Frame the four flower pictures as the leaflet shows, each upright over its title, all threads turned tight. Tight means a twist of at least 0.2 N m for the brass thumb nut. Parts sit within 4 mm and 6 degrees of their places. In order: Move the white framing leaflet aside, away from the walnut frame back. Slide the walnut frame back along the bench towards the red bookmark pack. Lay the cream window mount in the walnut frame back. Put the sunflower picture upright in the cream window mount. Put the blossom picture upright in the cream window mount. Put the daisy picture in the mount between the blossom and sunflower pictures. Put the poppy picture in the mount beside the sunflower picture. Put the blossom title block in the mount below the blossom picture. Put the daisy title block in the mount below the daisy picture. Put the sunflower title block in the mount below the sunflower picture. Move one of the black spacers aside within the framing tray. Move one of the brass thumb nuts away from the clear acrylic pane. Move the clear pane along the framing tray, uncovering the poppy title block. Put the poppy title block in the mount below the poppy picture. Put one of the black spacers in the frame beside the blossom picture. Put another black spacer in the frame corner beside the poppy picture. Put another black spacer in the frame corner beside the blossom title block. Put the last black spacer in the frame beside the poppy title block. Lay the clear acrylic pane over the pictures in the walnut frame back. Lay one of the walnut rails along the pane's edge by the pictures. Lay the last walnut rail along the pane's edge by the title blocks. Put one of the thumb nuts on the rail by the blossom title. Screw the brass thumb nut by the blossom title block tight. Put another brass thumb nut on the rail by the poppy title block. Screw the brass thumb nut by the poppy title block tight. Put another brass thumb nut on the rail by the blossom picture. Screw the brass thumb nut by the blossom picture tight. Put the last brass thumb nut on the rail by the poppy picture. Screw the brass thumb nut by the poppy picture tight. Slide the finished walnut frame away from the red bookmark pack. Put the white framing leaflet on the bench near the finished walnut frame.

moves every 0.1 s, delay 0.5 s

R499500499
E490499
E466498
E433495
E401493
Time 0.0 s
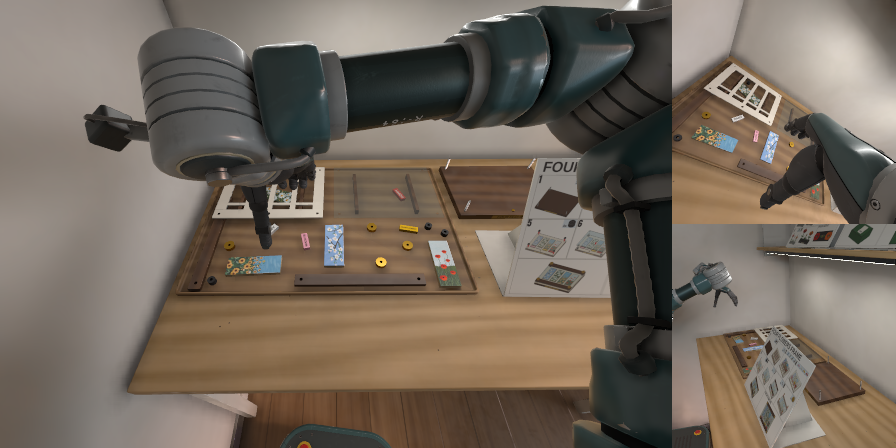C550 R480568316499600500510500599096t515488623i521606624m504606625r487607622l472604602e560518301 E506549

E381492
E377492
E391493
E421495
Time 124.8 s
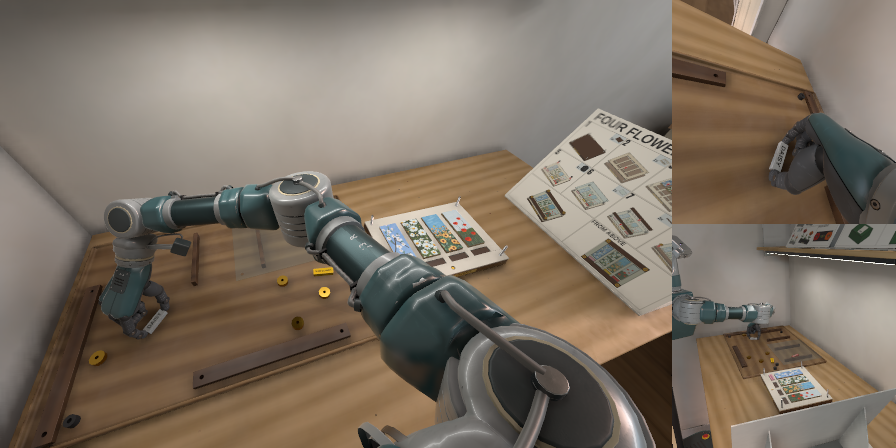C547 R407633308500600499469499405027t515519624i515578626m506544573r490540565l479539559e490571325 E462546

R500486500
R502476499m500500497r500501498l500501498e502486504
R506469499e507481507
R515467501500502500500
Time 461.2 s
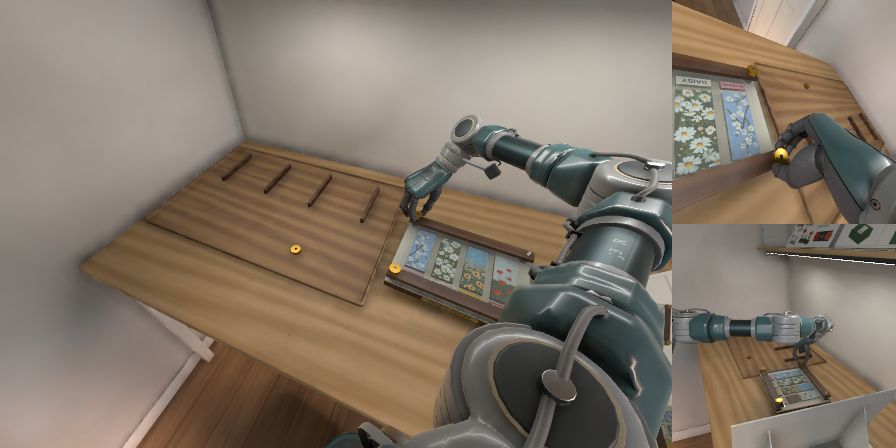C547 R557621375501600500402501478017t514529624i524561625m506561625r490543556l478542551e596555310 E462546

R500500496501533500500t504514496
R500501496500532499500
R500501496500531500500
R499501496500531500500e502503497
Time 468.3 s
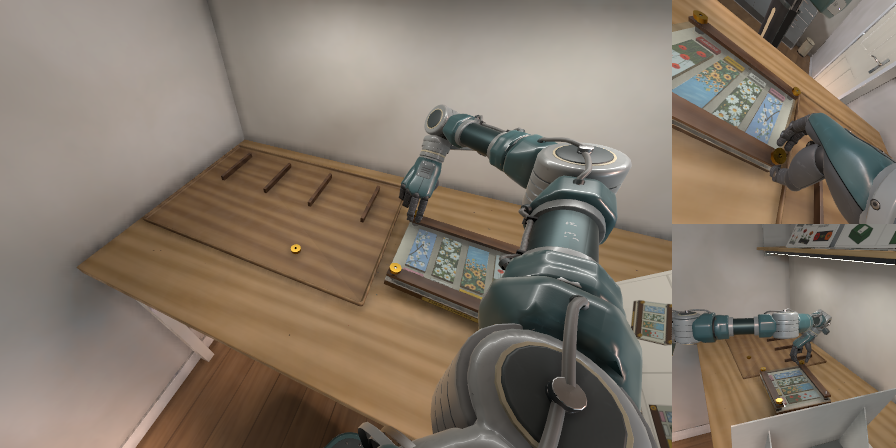C547 R556620375499600501457501410031t515524625i524570625m506570625r490540566l479539560e584556321 E462546

hold
hold
hold
hold
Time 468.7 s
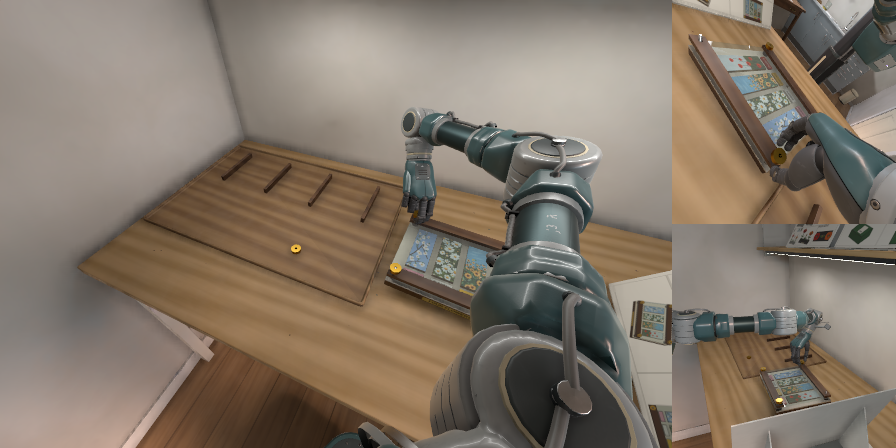C547 R557620375500600500500500400031t515524625i524570625m506570625r490540566l479539560e578556325 E462546

R500499498
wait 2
R500499497
Rt500505499i500498500m500497500
Rt500507499i500495500m500495500
R499500498m500495500
Rt499499500i500495500m500495500
Ri500495500m500495500
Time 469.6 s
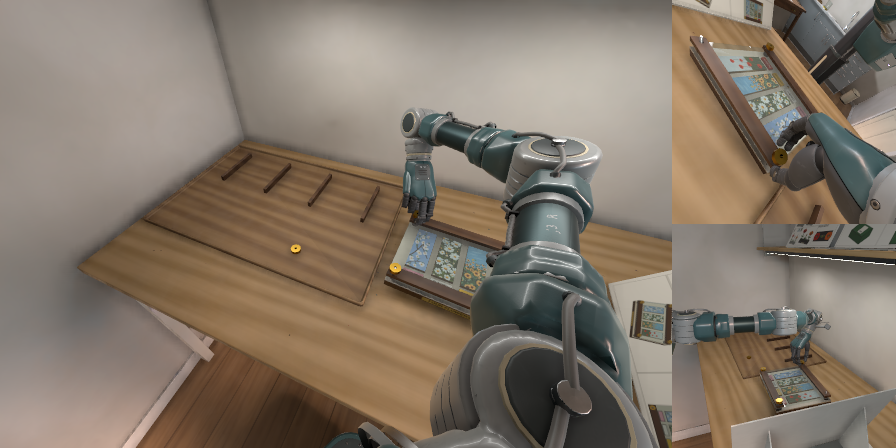C547 R557620375500600501500501400031t515524625i524570625m506570625r490540566l479539560e578556325 E462546

Rt500503499i500500499m500499499
Rt500509498i499499499m500499498r500500498l500500498
Rr500500497
R500499498500504500500t500506499m500499500r500500497l500500497
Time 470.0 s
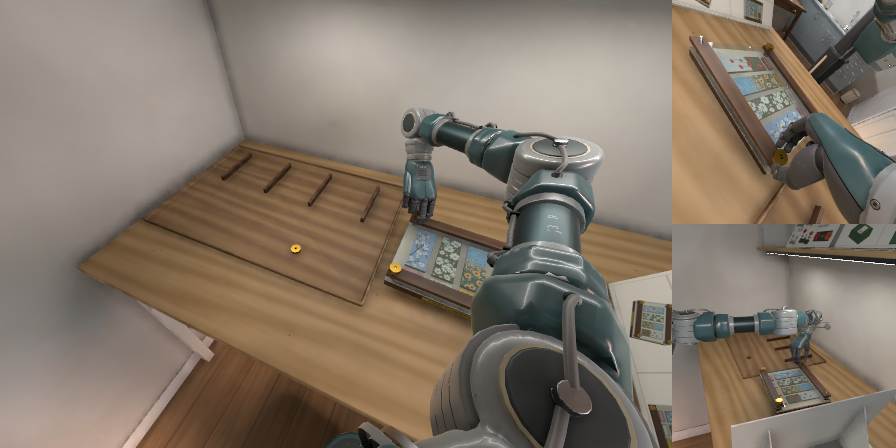C547 R557621374500600501500501400023t516528624i524565625m506566625r490540566l479539560e578556325 E462546

R500499498500524500500t500507499m500498500r500500497
R499499498500547500500t500509498i500498499m500497499r500500497l501501498
R500499498500558501500t501510497i500497499r500500497l501501498
R500499498501560501500t502511497i500496499m500496498r500500497l501501498
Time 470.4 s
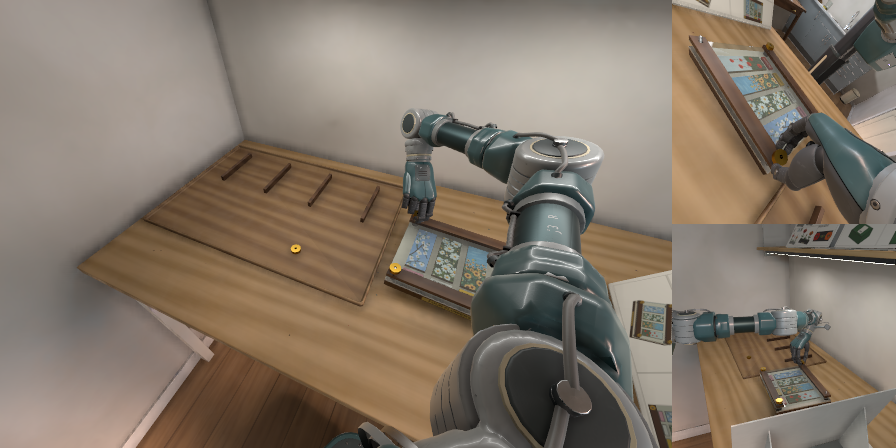C547 R557621374500600501500501400020t515528624i523563625m506563624r490540565l479539559e578556325 E462546

R500499498501561500500t503512497l500500498
R500499499500561500500t504512497i499495499m500495498r500501497l500500498
R500499499500561501500t504513497l500500498e536494458
R500499499501560501500i499494499m500494499l500501498
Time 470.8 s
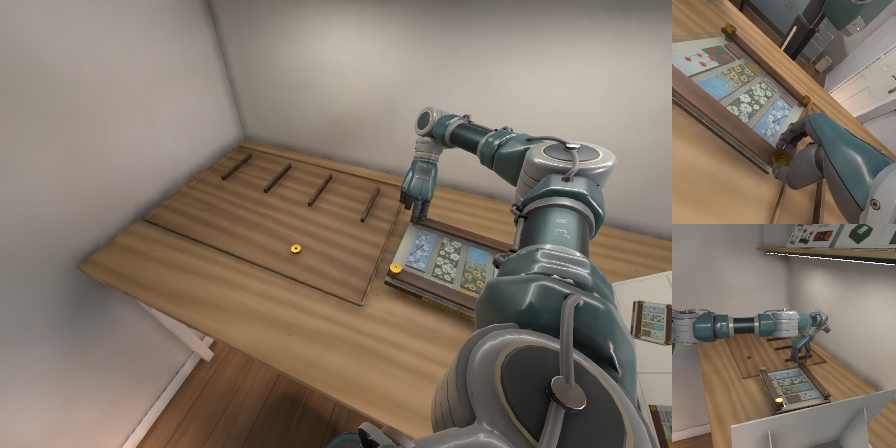C547 R557621374501600500456500410019t514529624i523563624m506563624r490540561l479540556e581557323 E462546

R500499498501555501500r499501499
R500499498501550501500
R500500499501545500500e515496473
R500499499501538500500m499494497r500501499l500501499
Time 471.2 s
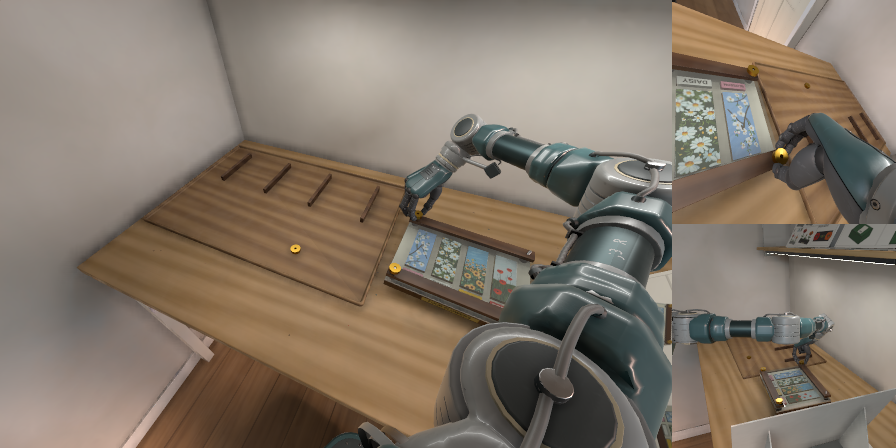C547 R557621375501600500403501477018t514529624i524562625m506563624r490541558l479540553e596555310 E462546

R500499499501533500500
R500500498500531500500t503511497i498495498m500496498r500501499
R500500498500531500500t503508498m500498499
R499500498500531500500t502509498m500497499
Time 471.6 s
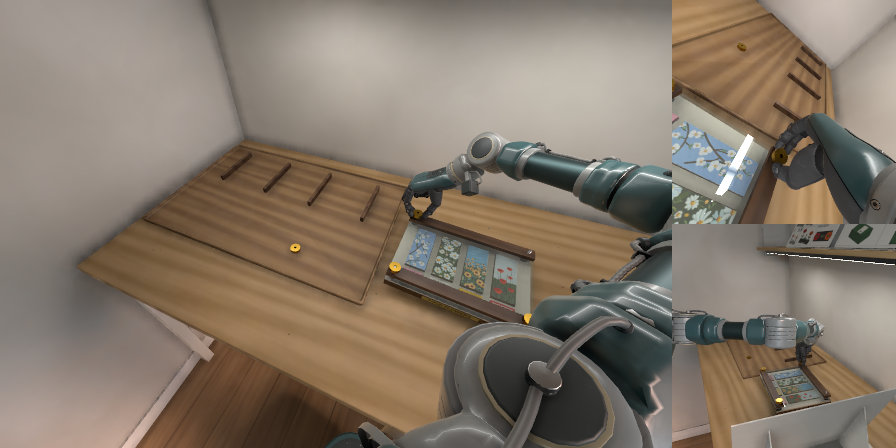C547 R557620375500600499415501553018t515530624i524563625m506563625r490542557l478541551e607550294 E462546

R499500499500531500500t502510497i499493498e501507500
R499500499500532500500t502512497i499492498m500495498e501518502
R499499499500539500500
R500499500500548499500
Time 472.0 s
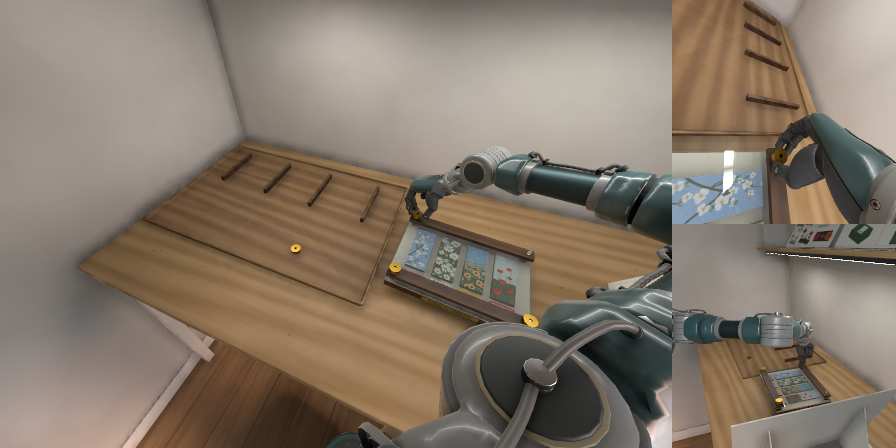C547 R557621375500600500450500587017t515530624i524563625m506562624r490543556l478542551e610548288 E462546

R500500500500554499500
R500500500500558499500
R500499499500560499500
R500499499500561499500
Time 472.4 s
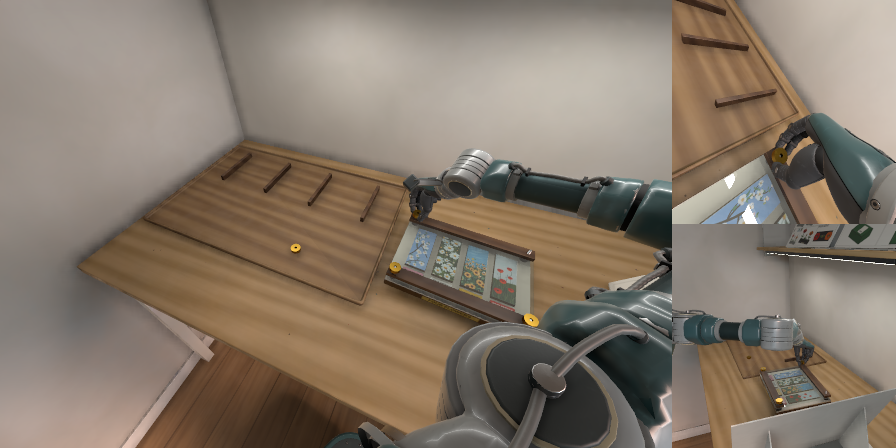C547 R557620375500600500488500599017t515530624i524563625m506562624r490543556l478542550e610549288 E462546

R500499499499561499500
R500499499499561499500
R500499498499548499500t502507498i499497499m500498499
R500499498500524500500t501500500i500501500m500499500
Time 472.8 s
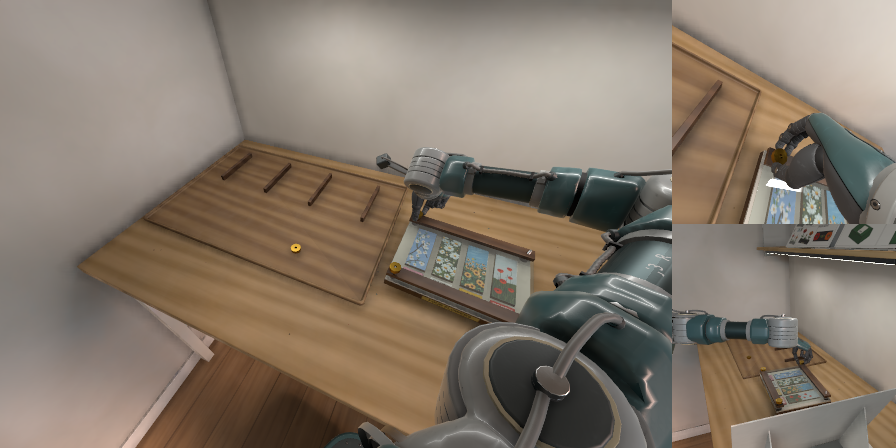C547 R557620375499600500560500580017t516529624i524562625m506561624r490543556l478542550e603553301 E462546

Rt501499500i500501500m500501500
Rt501499500i500502500m500502500
R500499499499500500500t501499500i500502500m500503500
Rt501498500i500503500m500503500
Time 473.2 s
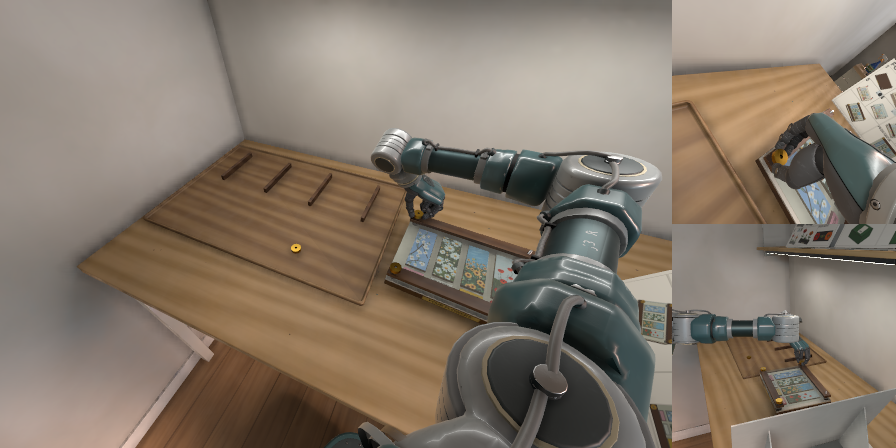C547 R557620375500600501600500494017t514529624i524562625m505561624r490543556l478542550e590557316 E462546

Rt501497499i500505500m500505500r500499504l500498503
Rt500498500m501505501l500499503
Rt500499500r500498507l501498505
Ri500501500l501499503
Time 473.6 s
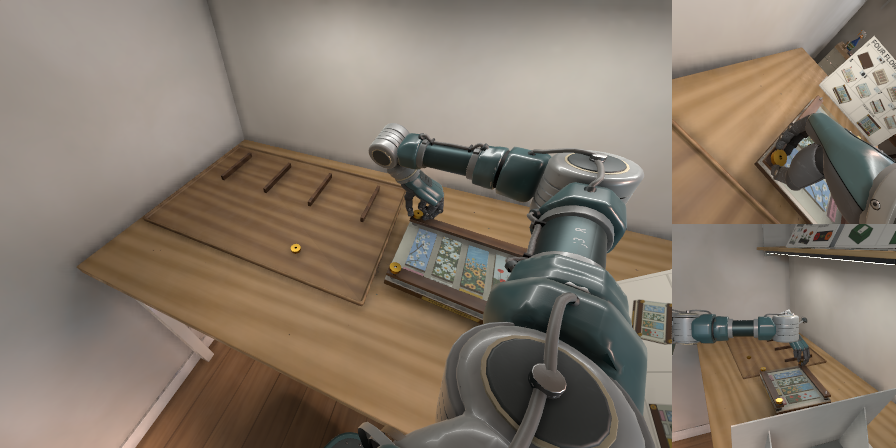C547 R557620375500600501598500482022t514526625i524564625m505563624r490543556l478542550e587558319 E462546

Rm500501500r500500503
Rr500500502l500500502
Rr500500502
Rr500500502l500500502
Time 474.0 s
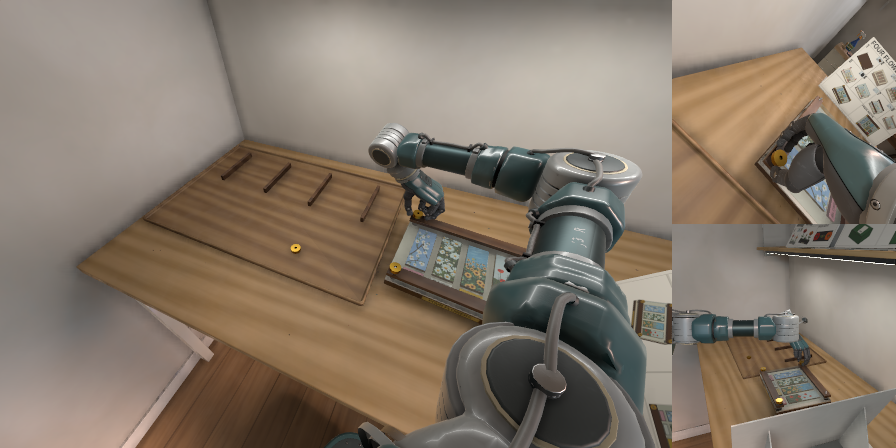C547 R557620375500600500598500482030t515523624i524569625m506568625r490542559l478541553e586558319 E462546

Rl500500502
R500499499500487500500r500500501
R500499499500463500500
R500499499500446500500
R500498498500441501500
R500499499500440501500
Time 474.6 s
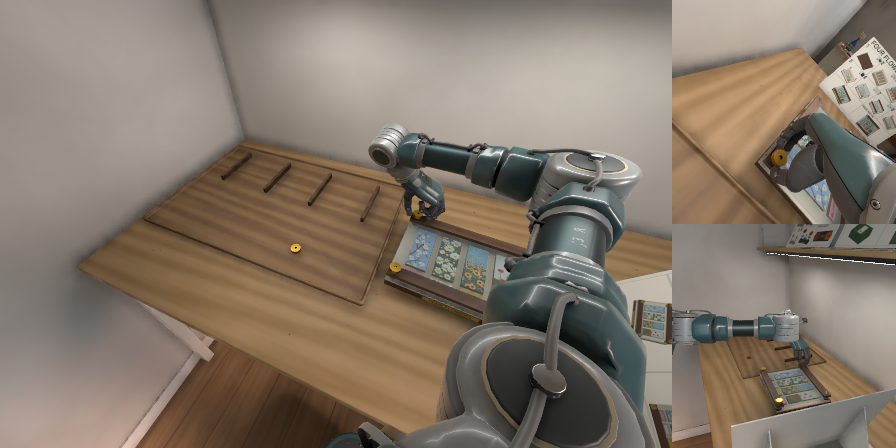C547 R557620375500600500598500482031t515523624i524569625m506570625r490541565l478540558e586558319 E462546

R499499499500440501500
R499499499501442500500e527489459
R499499499501445501500
R499499499501450502500
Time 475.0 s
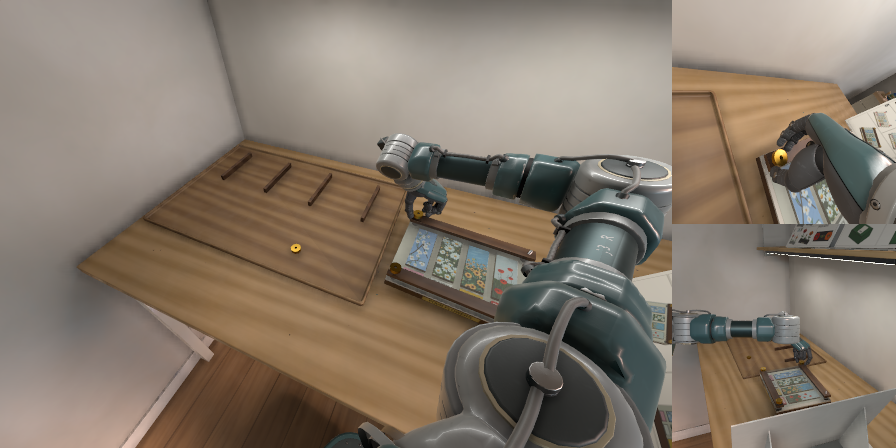C547 R557620375500600500592500538031t515523624i524569625m506570625r490540566l478540559e593556313 E462546

R500499499501458501500
R500498500501465501500
R499499500500468501500
R500499500500469501500
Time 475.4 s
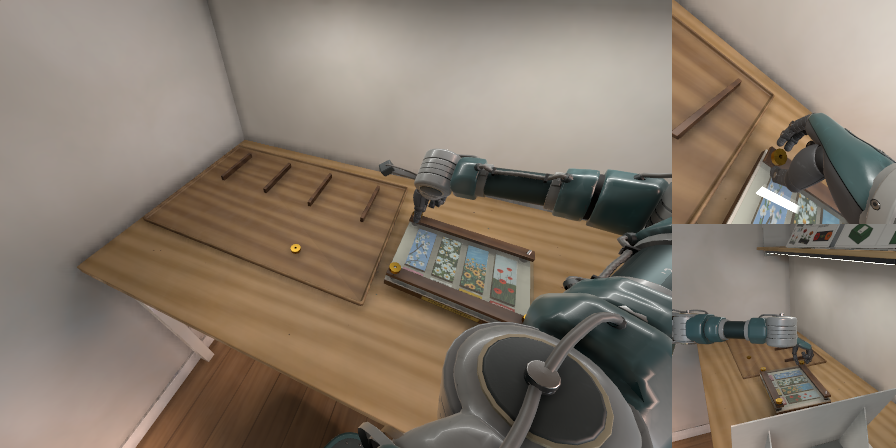C547 R557620375501600499531500595031t515523624i524569625m506570625r490540566l478540559e605551297 E462546

R500499500501469501500
R500499499501469500500
R499499499501468500500e498516507
R498499499500465500500
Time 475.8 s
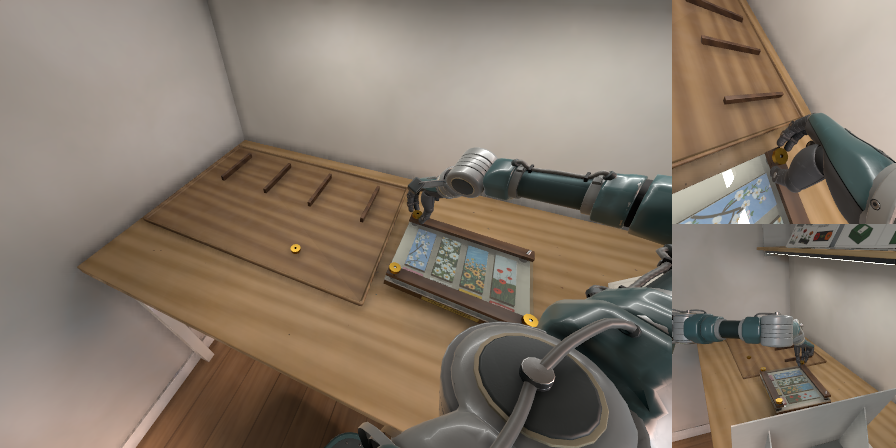C547 R557620375501600499477501597031t515523624i524569625m506570625r490540566l478540559e610547288 E462546

R498499499500459500500
R498499499500454500500
R498499499500448501500
R498499498500443500500
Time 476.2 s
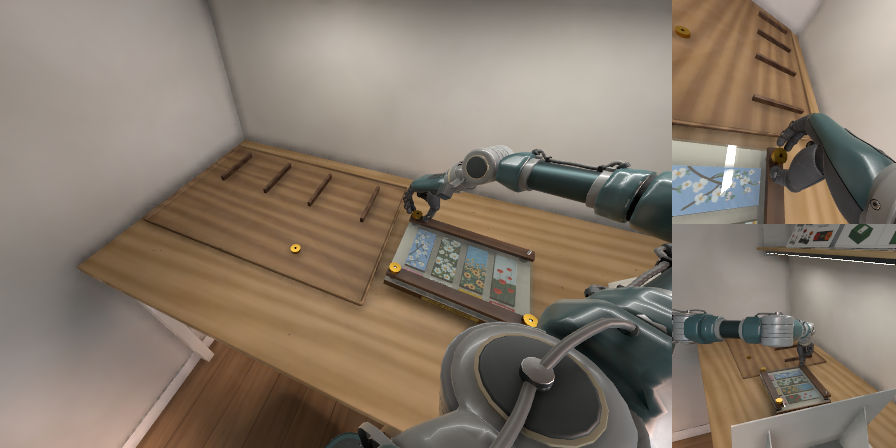C547 R557620375501600500432501573031t515523624i524569625m506570625r490540566l478540559e609548288 E462546

R498500498500440500500
R499500498499440499500e460504546
R500500498499440499500
R500499498500439499500e460501535
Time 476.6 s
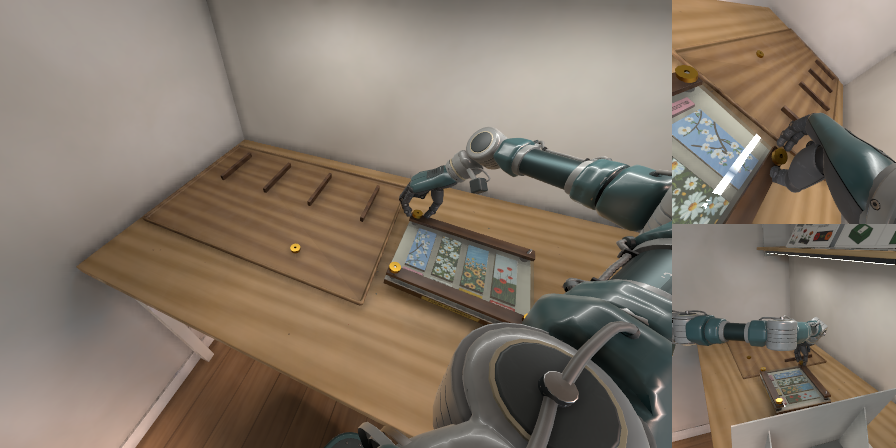C547 R557620375501600500402500520031t515523624i524569625m506570625r490540566l478540559e606553296 E462546

R500500497500439498500
R501499497500442498500t500503500i500499500m500498500
R501499497499462498500t500505500i500496500m500495500
Rt500505500
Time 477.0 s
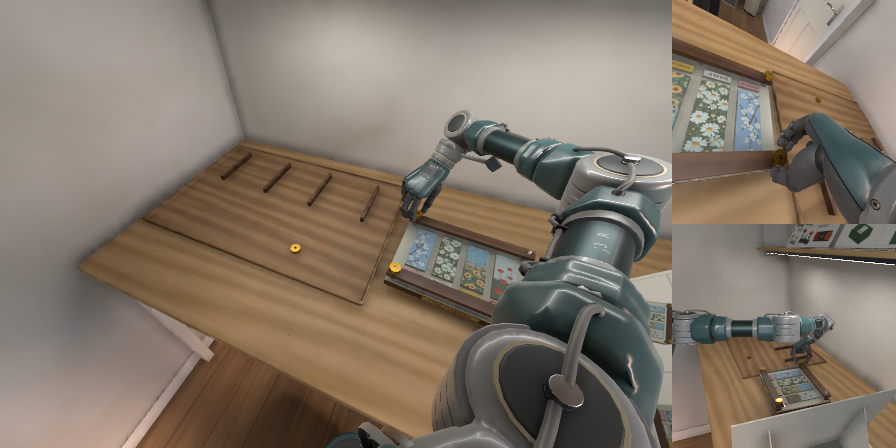C547 R556620375499600501415500447031t515523624i524569625m506570625r490540566l478540559e592556314 E462546

R501500499500497499500t500505500i500496500m500495500
Rt500499500i500496500m500495500
Rt500499500i500496500
Rt500504499i500501500m500499499
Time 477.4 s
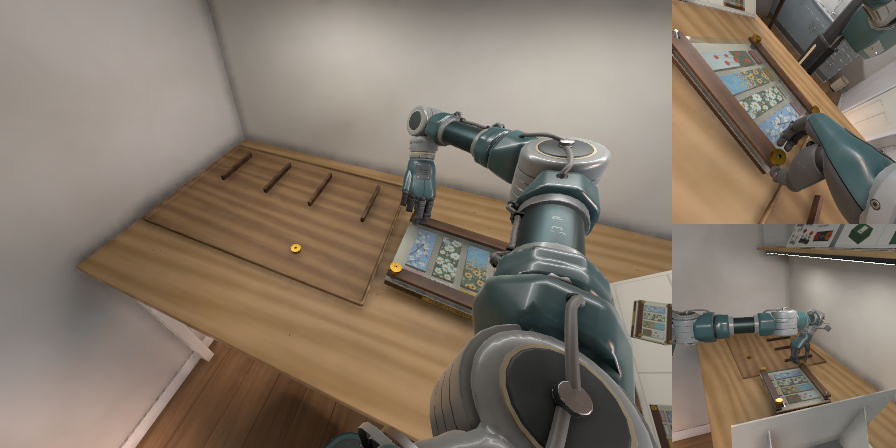C547 R556620374499600500494500400029t515525624i524569625m506569625r490540566l478540559e580556324 E462546

Rt501510498i499499499m500497498r500500499l501500499
Rt501515497i499496499m500495498r500500497l501500497
Rt501515496i499495499m500493498
R500499497500503500500t501515496i499494498m500493497r500500497l501500498
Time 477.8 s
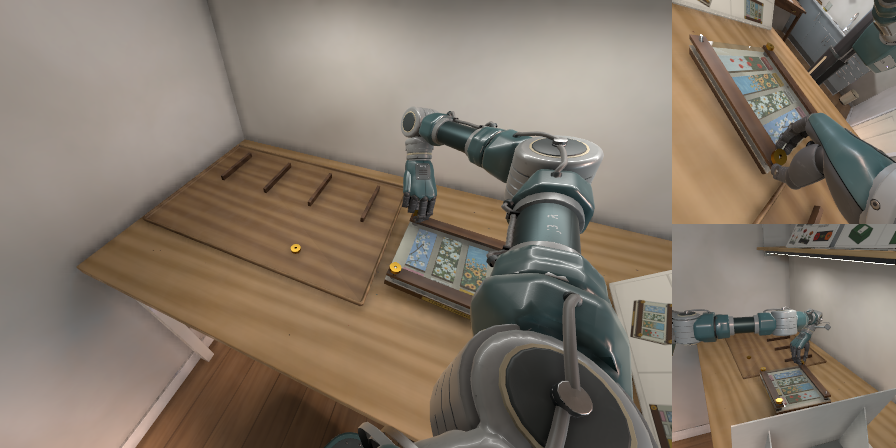C547 R556620374500600500500500400021t515526625i524563625m506563626r490540566l478540559e578556325 E462546

R500500497500523500500r500500497l501500498e504498499
R499500498501545500500l500500498
R499499499501557500500i500496499m499494498r500500497l500500498
R500500498500560500500
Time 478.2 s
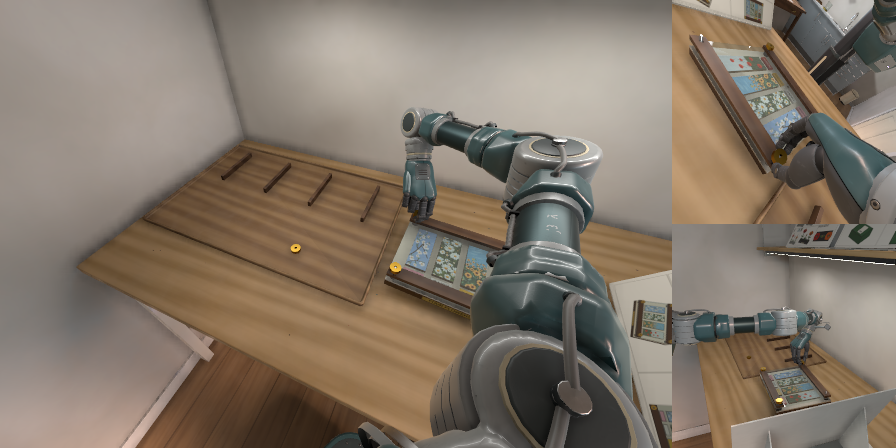C547 R556620374500600500500500400019t515529624i523563625m506562625r490540564l479540557e578556325 E462546

R500500499500561501500r500501497l500501498
R500499499501561501500
R500499499501561500500
R500500499500561501500t504514496i499495499r500501498l500501499e534497456
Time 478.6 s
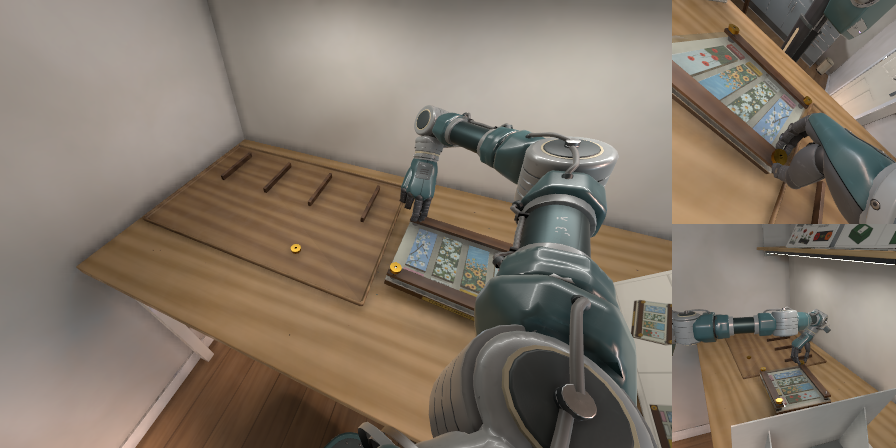C547 R556620374500600501458501409018t515529625i523562624m507562625r490540561l479540555e581555323 E462546

R500500499501556501500
R499499499501550501500e521496465
R499500499501545500500i498494498r499501499l500500499
R499500499501540500500
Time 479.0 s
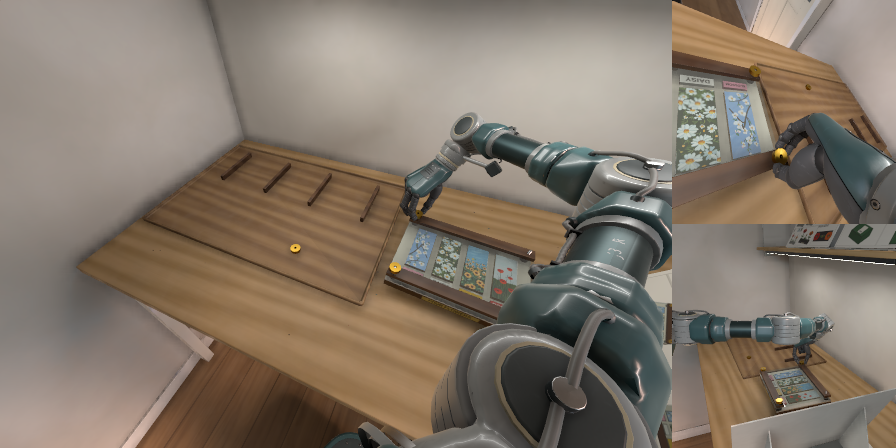C547 R557620375501600500403501475017t513530624i524562625m506562625r490541558l479541552e595555310 E462546

R499500499501535500500
R499500499501533501500e504492491
R499500499500532501500
R499500499500532500500e501503499
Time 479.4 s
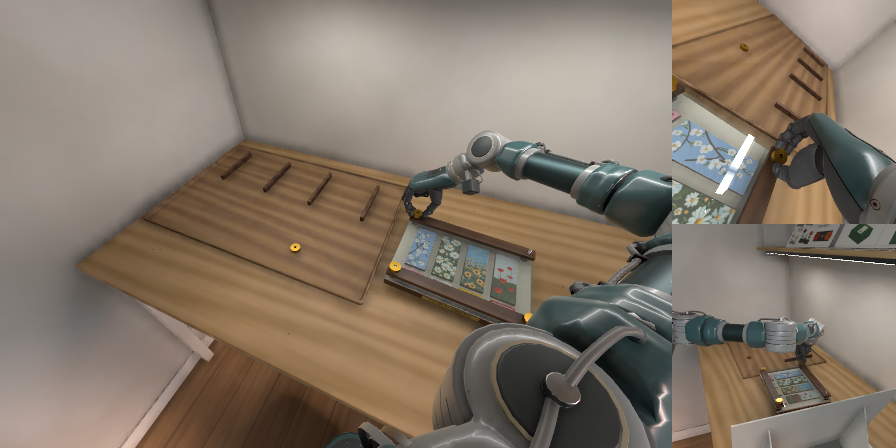C547 R557620376501600499414501551017t514530624i524562625m506562625r490542556l478542551e607553294 E462546

R499500499500533499500e500511502
R499500499500534500500e499518505
R499500499500541500500
R499499500500549499500
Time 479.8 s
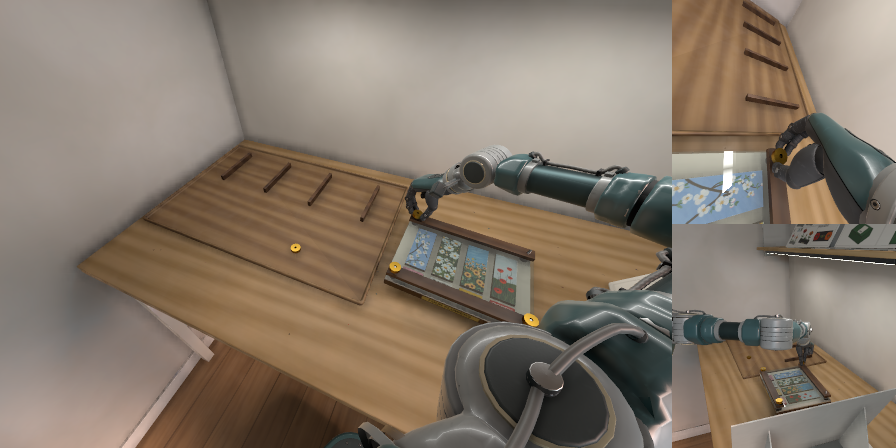C547 R557620376500600500451500587017t514530624i524563625m506562625r490542556l478541551e610549287 E462546

R500500500500556499500
R500500500500559499500
R500499500500561499500
R500499499499561499500e465502544
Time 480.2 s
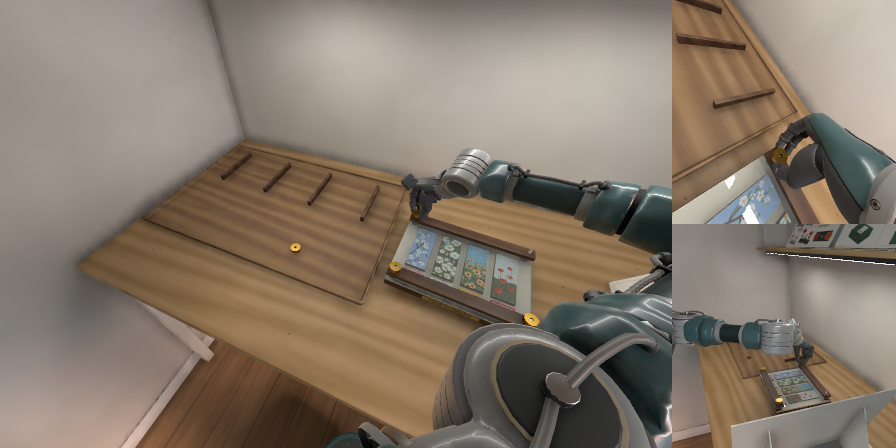C547 R557620375500600500491500600017t514530624i524563625m506562625r490542556l478541551e610552288 E462546

R500500499499561499500
R500499499499560499500t503513496m500495498
R500499498499543499500t502506498i500498499m500498499
R500499498499519499500t501500500i500501500m501500500
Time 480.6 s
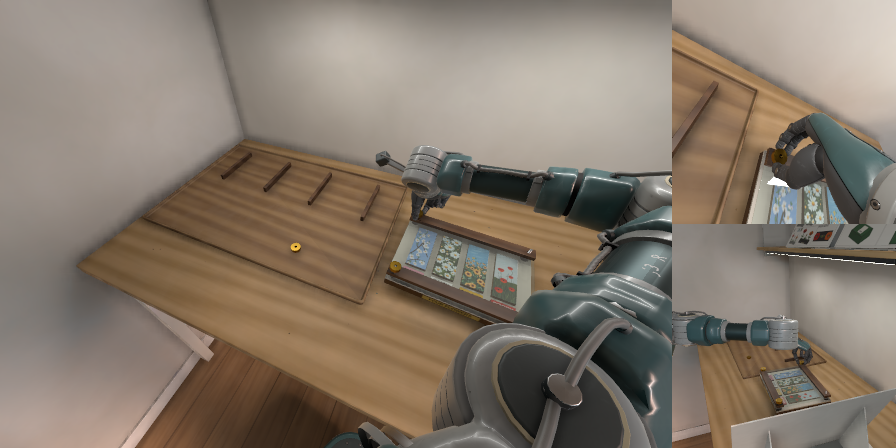C547 R557619375499600501564500577017t515530624i524562625m506561625r490542556l478541551e603554301 E462546

R500498498500505500500t501499500m500501500
Rt501499500i500502500m500502500
Rt501499500i500503500m500502500e497492503
Rt501497500i500504500m500504500
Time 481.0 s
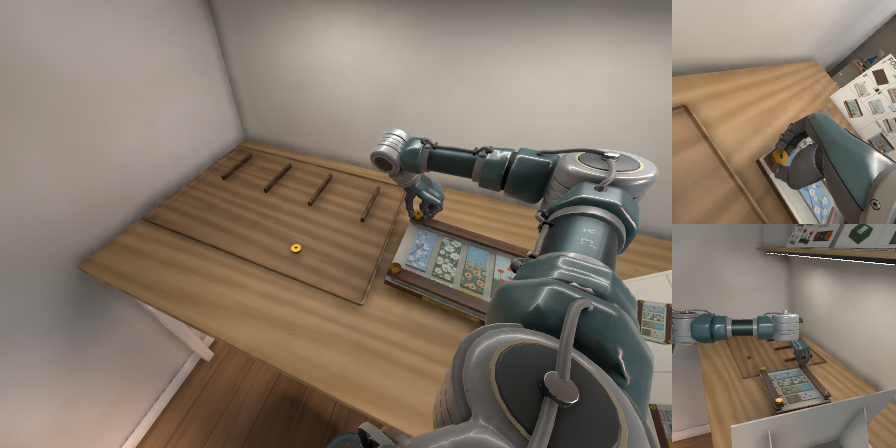C547 R557620375500600501600500499017t513529624i523562625m506561625r490542556l478541551e589556317 E462546

Rt501496500i500504501m500506500r500500503l501499504e497492503
Rt501498500i500503501r500499503l500499503
Rr500498507l501498505
Ri500501500r500500504l500499503
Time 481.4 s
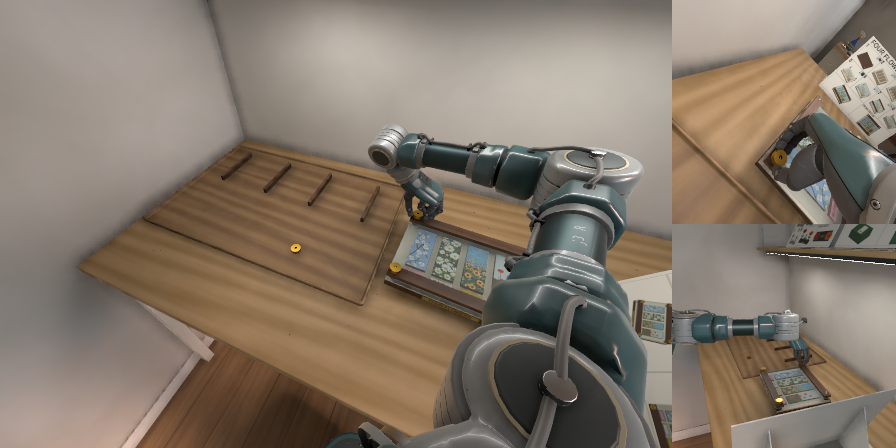C547 R557620375500600501598500482022t514526624i524564625m506563625r490542556l478541551e586557319 E462546

Ri500501500r500500504l500500503
Rl500500503
Rr500500502l501500502
Rr500500502
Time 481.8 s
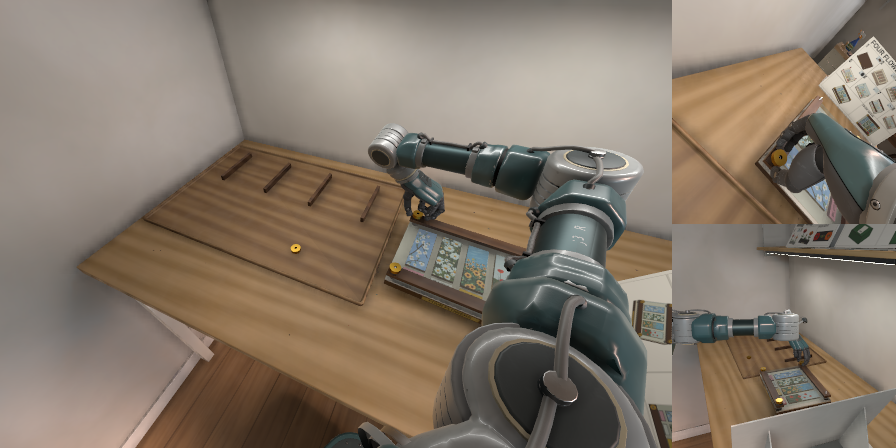C547 R557620375500600501598500482030t515523624i524568625m506569625r490542559l478540554e586557319 E462546

R500500499500499500500l501500501
R500499499500482500500r500499501
R501498499500459500500
R501498499500445500500
R500498499500440500500
R499499499500439501500
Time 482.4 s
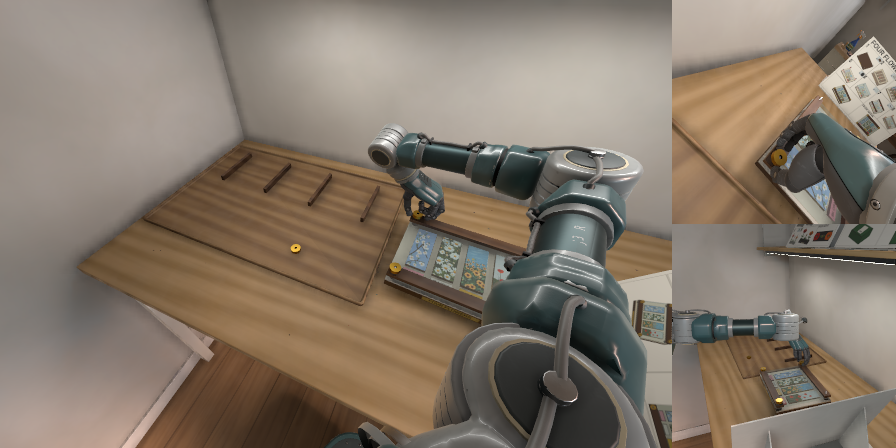C547 R557620375500600501598500482031t515524624i524569625m506570625r490541565l479539559e586557319 E462546

R499499499500440501500
R499499499500443500500e527493459
R499499499501447501500
R499500499501452502500
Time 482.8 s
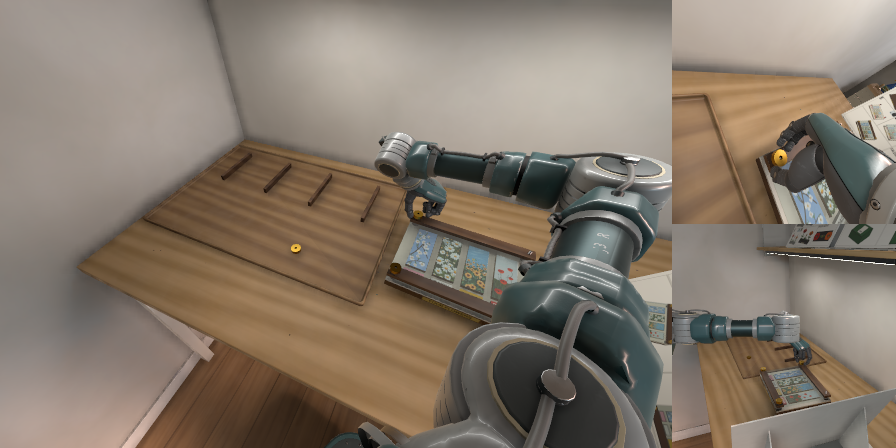C547 R558620375500600500595500532031t515524624i524569625m506570625r490540566l479539559e594556312 E462546

R500499499501459501500
R500499500501464501500
R500499500500466501500
R500499500500468501500
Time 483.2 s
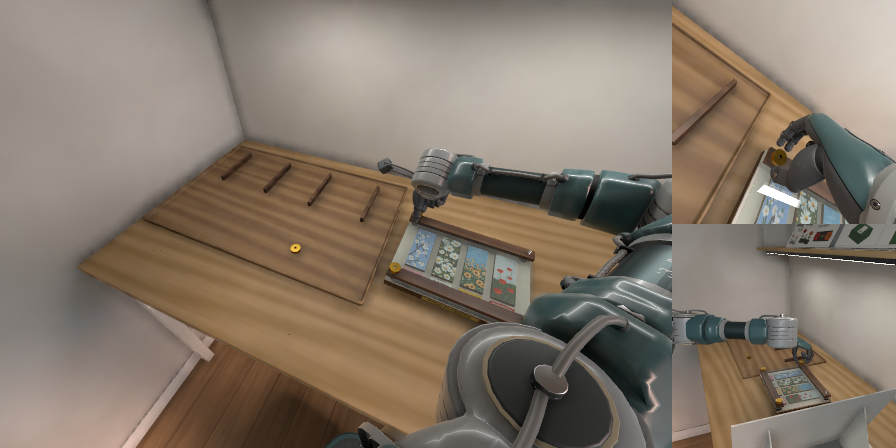C547 R557620375501600499546500589031t515524624i524569625m506570625r490540566l479539559e606552296 E462546

R500499500501468501500
R500499499501468500500
R499499499500466500500
R498499499500461500500
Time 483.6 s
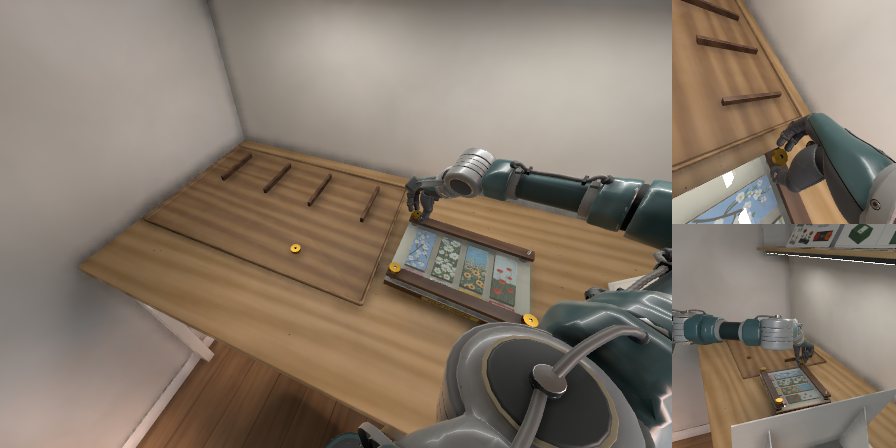C547 R557620375501600500480500598031t515524624i524569625m506570625r490540566l479539559e610549287 E462546

R498499499500457500500
R498499499500452500500
R498499499500445500500
R498500498500441500500
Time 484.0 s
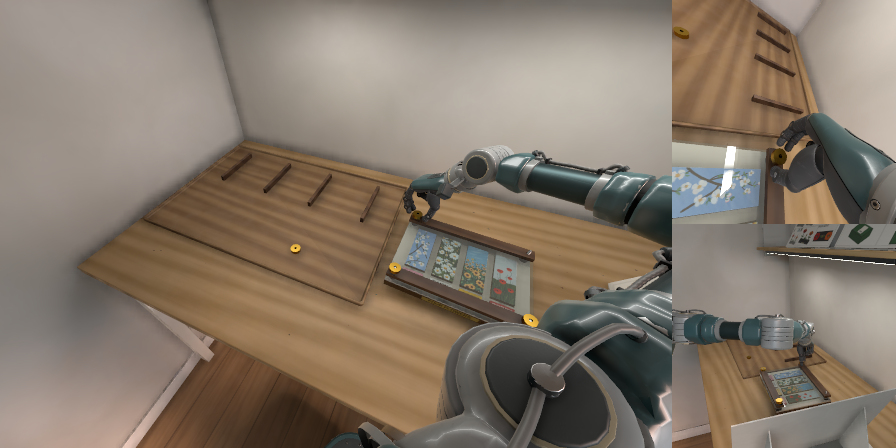C547 R557620375501600500433500574031t515524624i524569625m506570625r490540566l479539559e610550288 E462546

R499500498500440500500
R499499498499440499500
R500499497499439499500e458503539
R500500497499439499500
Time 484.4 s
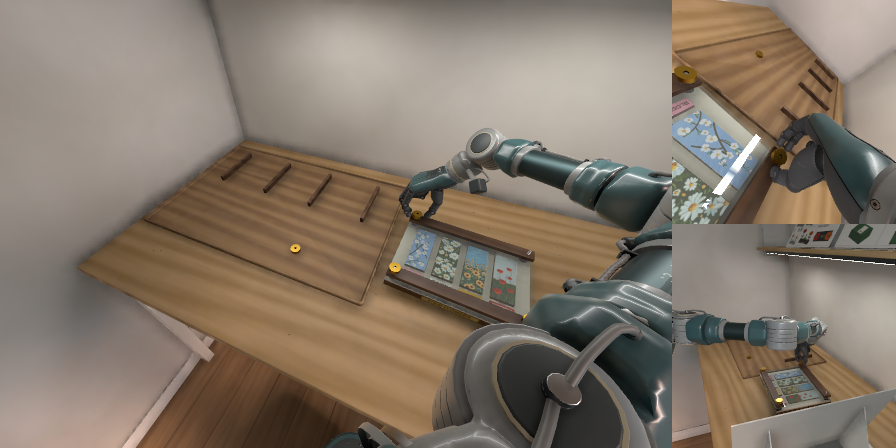C547 R557620375501600500402501521031t515524624i524569625m506570625r490540566l479539559e604554298 E462546

R501500498500440499500
R501500498500451498500t500505500i500495500m501496500
R501500498500474498500
R501500498500492498500i500494500m500496500
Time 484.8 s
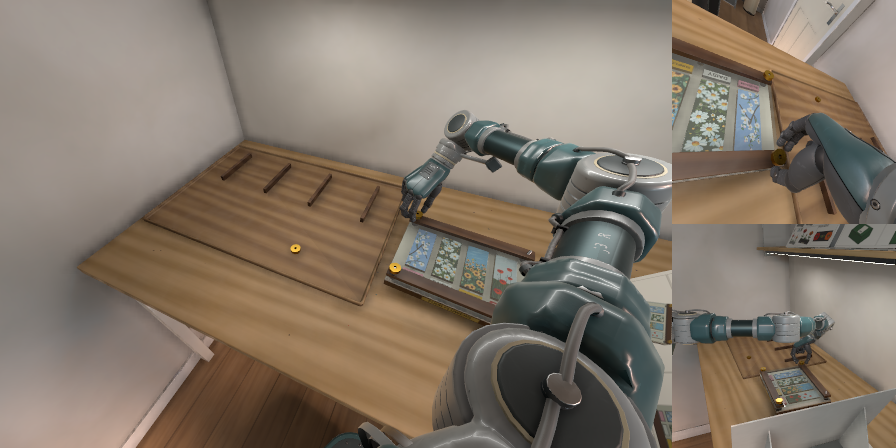C547 R556620375499600501421500438031t515524624i524569625m506570625r490540566l479539559e590556316 E462546

Rt500499500i500495500m500495500
hold
Rt500503500m500500499
R499499499t501508499i499497499m500499499r500500498l500500499
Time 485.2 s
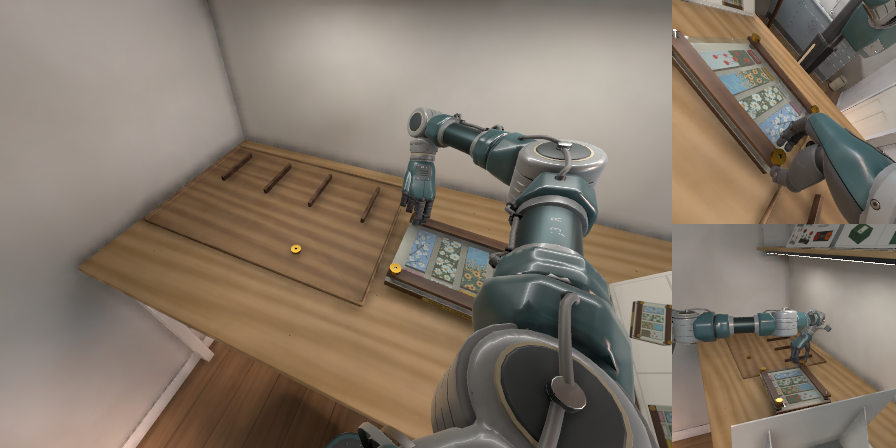C547 R556621374499600500493500400029t515525624i524568626m506569625r490540566l479539559e579557324 E462546

Rr500500497l500500497
R499499498500511500500t500508498i499495498m500497499r500500497
R499499498500534500500r500500497l501500497e508499495
R500500498501553500500t500509498i499494498m499496499r500500497
